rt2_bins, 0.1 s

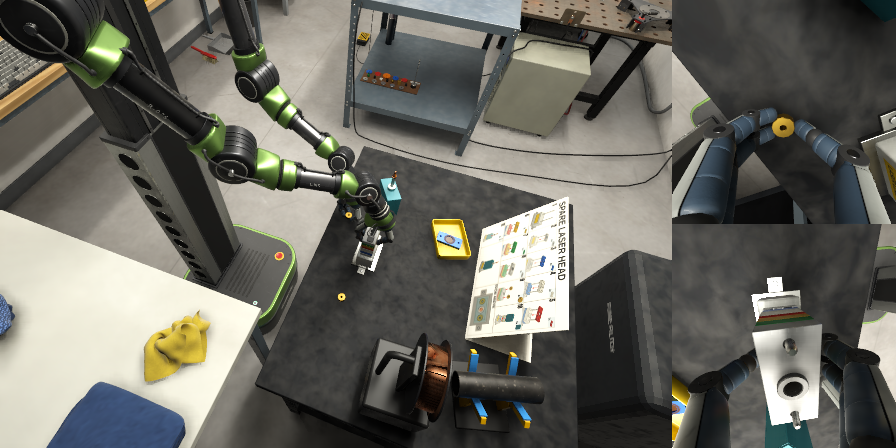R 604 -4 102, -10 0 -99, -99 0 10, 33, tips 0 -25 144, 12 26 146, -12 26 146. L 493 118 18, -2 1 -100, 83 -56 -3, 18, tips 0 19 146, 12 -16 148, -12 -16 148. Base. Camera 664 -604 1054, -16 53 -83, 94 34 4

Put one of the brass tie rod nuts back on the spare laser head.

0 128 128 128 128 128 128 218 128 128 128 128 128 128 128 128 128 128 128 128 128 128 128 249 128 124 127 128 131 127 128 131 127 128 128 128
